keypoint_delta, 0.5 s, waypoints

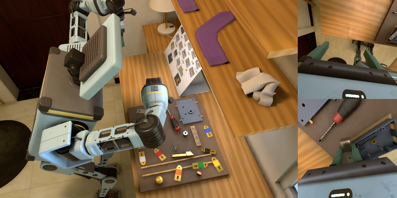R -36 1059 768, 0 100 -1, -20 -1 -98, 26. L -208 828 1111, 0 100 0, 13 0 -99, 110. Base. Camera 1152, -6 78 63, 100 7 0

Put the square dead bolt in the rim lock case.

R492503395517499476477499524 L500500499500499501500499501 B500500500
